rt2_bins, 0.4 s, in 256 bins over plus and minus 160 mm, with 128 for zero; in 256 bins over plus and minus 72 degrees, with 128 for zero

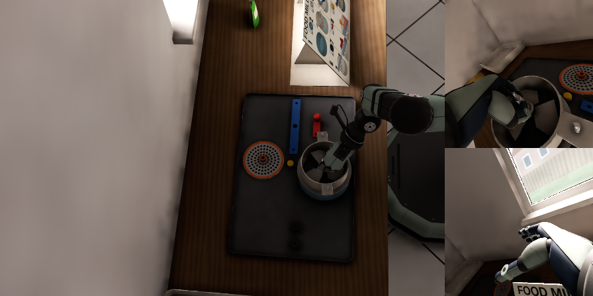R 554 -108 1154, 14 97 -20, 99 -12 8, 81, tips 13 -10 103, 18 89 104, 3 90 105, -11 90 102. L 480 286 903, 33 -10 -94, -42 -91 -5, 3, tips 16 -27 91, 16 -47 92, 5 -38 54, -8 -36 48. Base. Camera 494 952 2463, 16 -40 -90, -99 -11 -13

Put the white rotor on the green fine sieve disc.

0 128 128 128 128 128 128 0 128 128 128 128 128 128 128 128 128 128 128 128 127 128 124 128 128 128 255 128 128 128 128 128 128 128 128 129 128 128 128 128 128 128
